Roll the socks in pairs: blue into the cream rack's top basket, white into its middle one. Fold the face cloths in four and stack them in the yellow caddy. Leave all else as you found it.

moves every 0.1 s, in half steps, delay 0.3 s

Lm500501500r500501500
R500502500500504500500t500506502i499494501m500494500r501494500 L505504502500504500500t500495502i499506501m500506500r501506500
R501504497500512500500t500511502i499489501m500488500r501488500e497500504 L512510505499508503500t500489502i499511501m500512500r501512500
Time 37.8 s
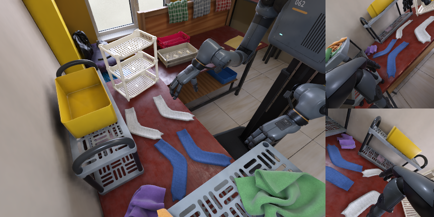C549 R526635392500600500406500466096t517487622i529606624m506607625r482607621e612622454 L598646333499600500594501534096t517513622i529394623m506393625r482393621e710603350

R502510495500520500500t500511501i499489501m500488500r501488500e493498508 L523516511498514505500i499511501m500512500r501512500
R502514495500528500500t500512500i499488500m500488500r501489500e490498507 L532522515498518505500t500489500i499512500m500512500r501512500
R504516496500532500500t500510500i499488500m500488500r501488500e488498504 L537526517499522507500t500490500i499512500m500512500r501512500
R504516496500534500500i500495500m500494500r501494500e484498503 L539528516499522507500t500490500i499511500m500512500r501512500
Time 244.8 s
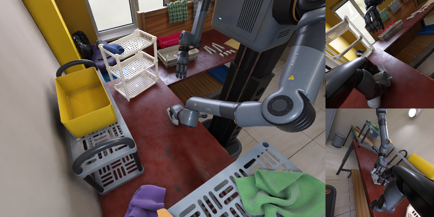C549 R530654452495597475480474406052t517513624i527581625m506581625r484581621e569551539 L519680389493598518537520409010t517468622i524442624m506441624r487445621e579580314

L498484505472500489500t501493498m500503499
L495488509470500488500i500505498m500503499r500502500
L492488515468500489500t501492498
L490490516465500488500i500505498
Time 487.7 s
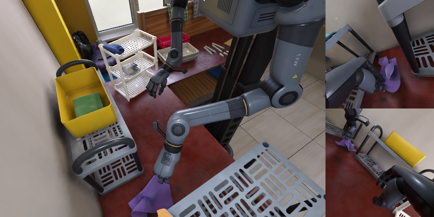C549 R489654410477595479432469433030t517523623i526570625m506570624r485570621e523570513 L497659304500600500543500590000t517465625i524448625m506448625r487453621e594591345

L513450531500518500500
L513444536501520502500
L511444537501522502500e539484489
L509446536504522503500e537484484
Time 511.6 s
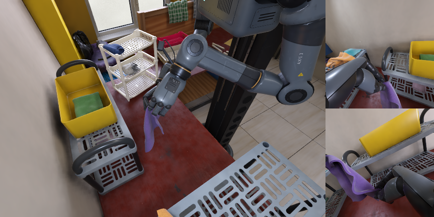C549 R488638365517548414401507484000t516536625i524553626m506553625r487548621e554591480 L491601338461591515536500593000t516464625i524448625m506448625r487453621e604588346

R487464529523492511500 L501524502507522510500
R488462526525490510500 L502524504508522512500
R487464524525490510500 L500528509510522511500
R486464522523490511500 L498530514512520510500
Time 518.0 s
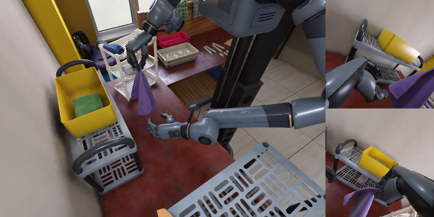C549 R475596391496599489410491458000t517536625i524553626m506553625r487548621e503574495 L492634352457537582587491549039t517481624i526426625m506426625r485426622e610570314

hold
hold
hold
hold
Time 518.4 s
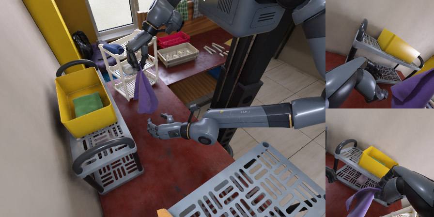C549 R475596391496599489410491458000t517536625i524553626m506552625r487548621e503574495 L492634352457537582587491549039t517481624i526426625m506426625r485426622e610570314

hold
hold
hold
hold
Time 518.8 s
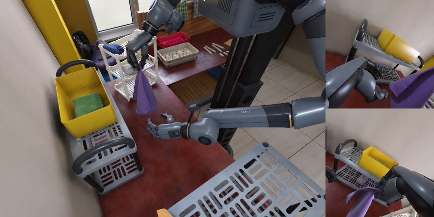C549 R475596391496599489410491458000t517536625i524553626m506552625r487548621e503574495 L492634352457537582587491549039t517481624i526426625m506426625r485426622e610570314

hold
hold
hold
hold
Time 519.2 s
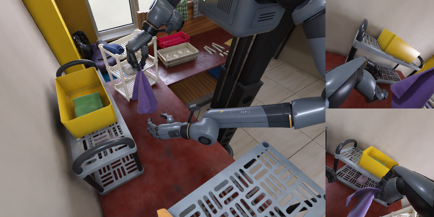C549 R475596391496599489410491458000t517536625i524553626m506552625r487548621e503574495 L492634352457537582587491549039t517481624i526426625m506426625r485426622e610570314

hold
hold
hold
hold
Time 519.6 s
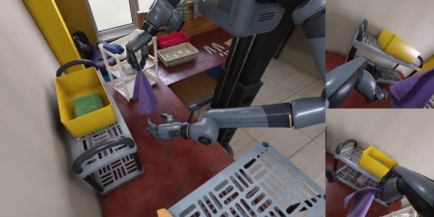C549 R475596391496599489410491458000t517536625i524553626m506552625r487548621e503574495 L492634352457537582587491549039t517481624i526426625m506426625r485426622e610570314

hold
hold
hold
hold
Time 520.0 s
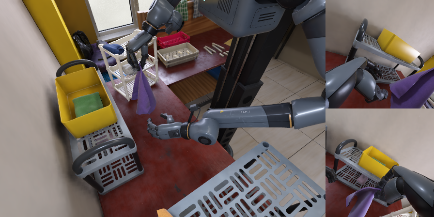C549 R475596391496599489410491458000t517536625i524553626m506552625r487548621e503574495 L492634352457537582587491549039t517481624i526426625m506426625r485426622e610570314

hold
hold
hold
hold
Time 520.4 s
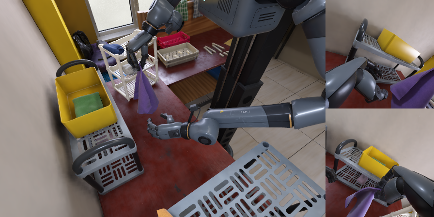C549 R475596391496599489410491458000t517536625i524553626m506552625r487548621e503574495 L492634352457537582587491549039t517481624i526426625m506426625r485426622e610570314

hold
hold
hold
hold
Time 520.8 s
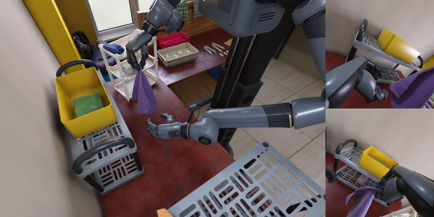C549 R475596391496599489410491458000t517536625i524553626m506552625r487548621e503574495 L492634352457537582587491549039t517481624i526426625m506426625r485426622e610570314

hold
hold
hold
hold
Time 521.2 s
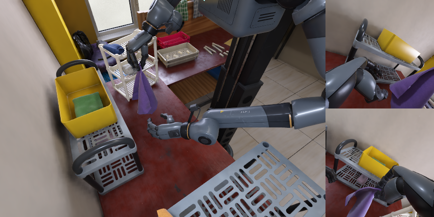C549 R475596391496599489410491458000t517536625i524553626m506552625r487548621e503574495 L492634352457537582587491549039t517481624i526426625m506426625r485426622e610570314

hold
hold
hold
hold
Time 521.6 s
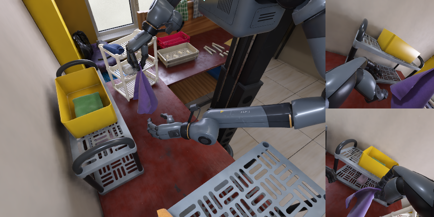C549 R475596391496599489410491458000t517536625i524553626m506552625r487548621e503574495 L492634352457537582587491549039t517481624i526426625m506426625r485426622e610570314

hold
hold
hold
hold
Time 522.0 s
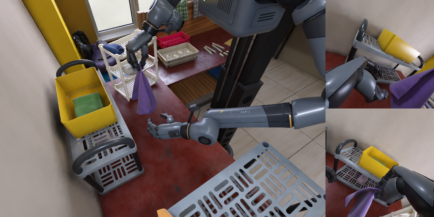C549 R475596391496599489410491458000t517536625i524553626m506552625r487548621e503574495 L492634352457537582587491549039t517481624i526426625m506426625r485426622e610570314

hold
hold
hold
hold
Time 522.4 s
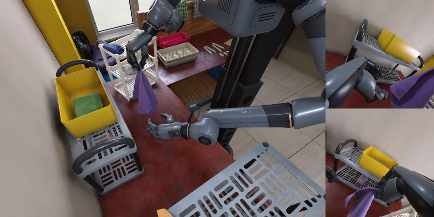C549 R475596391496599489410491458000t517536625i524553626m506552625r487548621e503574495 L492634352457537582587491549039t517481624i526426625m506426625r485426622e610570314

hold
hold
hold
hold
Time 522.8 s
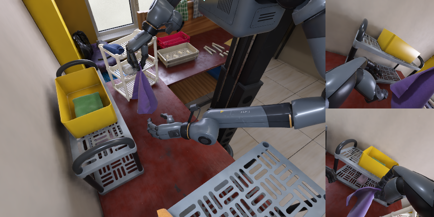C549 R475596391496599489410491458000t517536625i524553626m506552625r487548621e503574495 L492634352457537582587491549039t517481624i526426625m506426625r485426622e610570314

hold
hold
hold
hold
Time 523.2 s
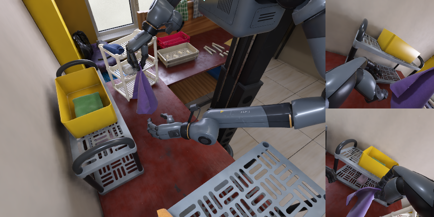C549 R475596391496599489410491458000t517536625i524553626m506552625r487548621e503574495 L492634352457537582587491549039t517481624i526426625m506426625r485426622e610570314

hold
hold
hold
hold
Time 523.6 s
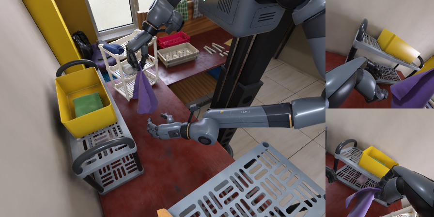C549 R475596391496599489410491458000t517536625i524553626m506552625r487548621e503574495 L492634352457537582587491549039t517481624i526426625m506426625r485426622e610570314

hold
hold
hold
hold
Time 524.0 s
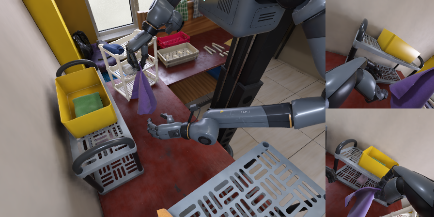C549 R475596391496599489410491458000t517536625i524553626m506552625r487548621e503574495 L492634352457537582587491549039t517481624i526426625m506426625r485426622e610570314

hold
hold
hold
hold
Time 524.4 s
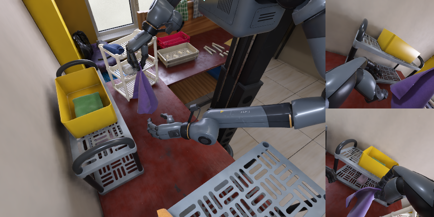C549 R475596391496599489410491458000t517536625i524553626m506552625r487548621e503574495 L492634352457537582587491549039t517481624i526426625m506426625r485426622e610570314

hold
hold
hold
hold
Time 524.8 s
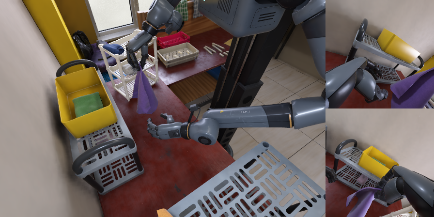C549 R475596391496599489410491458000t517536625i524553626m506552625r487548621e503574495 L492634352457537582587491549039t517481624i526426625m506426625r485426622e610570314

hold
hold
hold
hold
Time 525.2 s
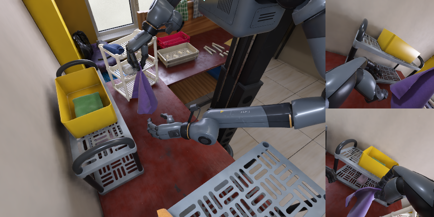C549 R475596391496599489410491458000t517536625i524553626m506552625r487548621e503574495 L492634352457537582587491549039t517481624i526426625m506426625r485426622e610570314

hold
hold
hold
hold
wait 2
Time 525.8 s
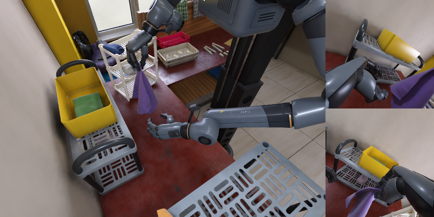C549 R475596391496599489410491458000t517536625i524553626m506552625r487548621e503574495 L492634352457537582587491549039t517481624i526426625m506426625r485426622e610570314

hold
hold
hold
hold
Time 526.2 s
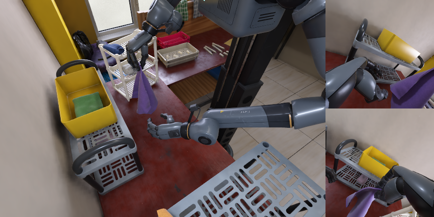C549 R475596391496599489410491458000t517536625i524553626m506552625r487548621e503574495 L492634352457537582587491549039t517481624i526426625m506426625r485426622e610570314

hold
hold
hold
hold
